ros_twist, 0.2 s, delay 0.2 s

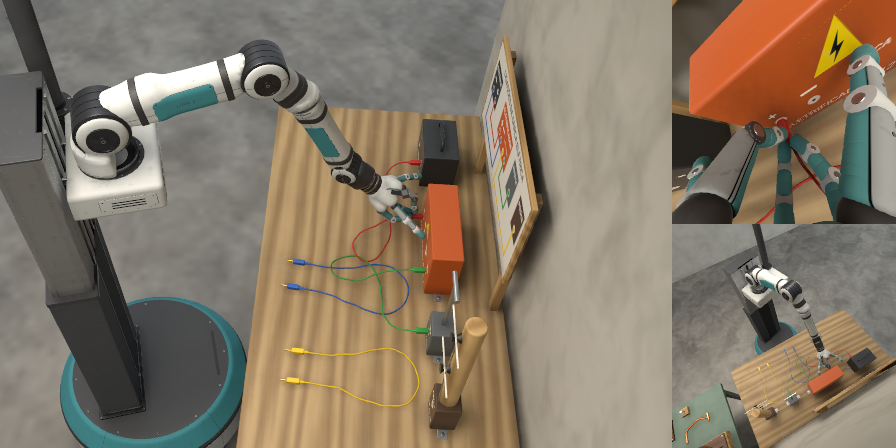R 795 -35 80, 73 -21 -65, -63 17 -76, 11, tips 0 -6 144, 103 -33 138, 8 15 147, -10 14 147, -102 -33 138. Base. Camera 228 -1169 1600, 18 59 -79, 97 -24 5

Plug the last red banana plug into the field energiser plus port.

twist: {linear: {x: -0.016, y: 0.002, z: -0.007}, angular: {x: 0.00, y: 0.00, z: 0.00}}
gripper: {position: 0.016}
thumb: {thumb_x: 0.000, thumb_y: -0.047, thumb_z: 0.010}
index: {index_x: 0.034, index_y: -0.012, index_z: -0.024}
middle: {middle_x: 0.026, middle_y: 0.032, middle_z: 0.007}
ring: {ring_x: -0.022, ring_y: 0.032, ring_z: 0.012}
little: {little_x: -0.034, little_y: -0.014, little_z: -0.030}
cmd_vel: {linear: {x: 0.000, y: 0.000}, angular: {z: 0.00}}
